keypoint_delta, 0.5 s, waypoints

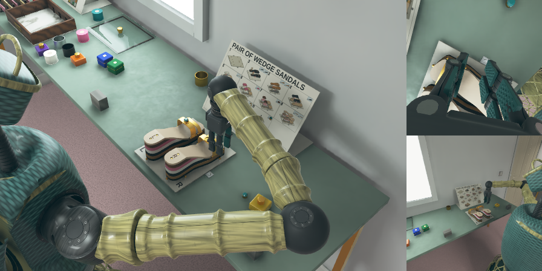R 57 1008 984, 0 100 1, -59 1 -81, 32. Base. Camera 1138, 0 70 71, 100 0 0

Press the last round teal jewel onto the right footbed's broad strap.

R570520401500500498500500498 B500500500
